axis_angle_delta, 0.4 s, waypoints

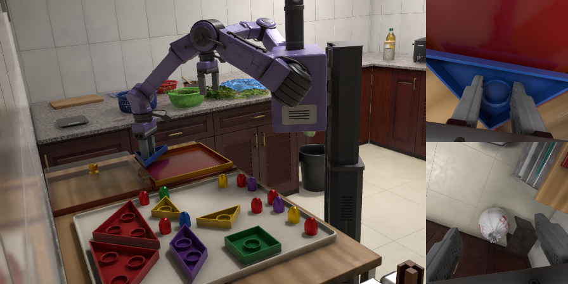R 400 -245 200, 0 0 -100, 36 93 0, 94. L 577 111 46, 0 -1 -100, 17 99 -1, 37. Base. Camera 94 1388 502, 18 -93 -31, -98 -16 -8

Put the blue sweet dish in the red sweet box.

right position: 0.0 0.0 0.0; rotation: -0.13 -0.74 0.66 0.1
left position: 0.2 0.0 -1.1; rotation: 0.66 0.28 0.70 0.2; gripper: 2.9
base: 0.0 0.0 0.0
